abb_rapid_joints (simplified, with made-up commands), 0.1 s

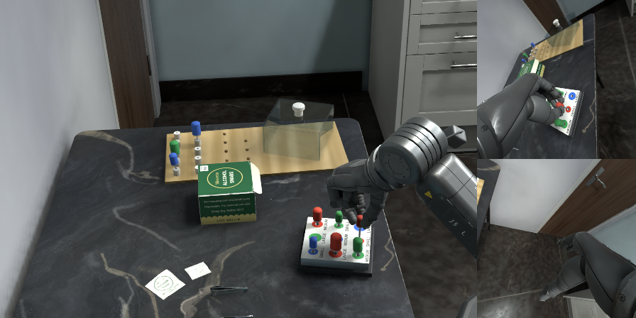R joints 152 38 -82 98 -89 98 -121, 565 -148 236, 0 0 -100, 100 0 0, 96, tips 15 -12 123, 21 106 124, 4 106 125, -13 107 122, -28 104 102. L joints 145 114 -81 121 113 -89 -17, 360 442 75, 4 -3 -100, -86 50 -5, 3, tips 16 -36 124, 24 -55 126, 6 -54 125, -10 -43 56, -22 -42 51. Torso joints 40. Camera 63 1330 796, 42 -73 -55, -88 -47 -5
T_ROB_R: MoveAbsJ [152.2,38.4,-82.3,97.5,-89.3,97.5,-120.8], v10, fine, tool0;
T_ROB_R: g_MoveTo 96.0;
T_ROB_R: Set_thumb [14.9,-12.0,123.1];
T_ROB_R: Set_index [21.1,105.6,124.2];
T_ROB_R: Set_middle [4.0,106.3,125.3];
T_ROB_R: Set_ring [-12.5,106.7,121.6];
T_ROB_R: Set_little [-28.1,104.3,102.2];
T_ROB_L: MoveAbsJ [145.5,114.2,-81.0,121.2,112.6,-89.4,-16.6], v10, fine, tool0;
T_ROB_L: g_MoveTo 2.9;
T_ROB_L: Set_thumb [16.0,-36.4,124.1];
T_ROB_L: Set_index [24.3,-54.8,125.6];
T_ROB_L: Set_middle [5.6,-53.8,125.1];
T_ROB_L: Set_ring [-9.8,-43.1,55.9];
T_ROB_L: Set_little [-21.8,-41.8,51.0];
Set_torso [40.1];

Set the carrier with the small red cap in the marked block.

T_ROB_L: MoveAbsJ [145.3,114.5,-81.6,121.3,112.3,-88.8,-17.0], v30, fine, tool0;
T_ROB_L: g_MoveTo 0.0;
T_ROB_L: Set_thumb [17.5,-43.7,122.0];
T_ROB_L: Set_index [22.8,-49.4,123.6];
T_ROB_L: Set_middle [5.5,-50.9,123.9];
T_ROB_L: Set_ring [-9.9,-43.4,55.7];
T_ROB_L: Set_little [-21.4,-41.8,50.9];
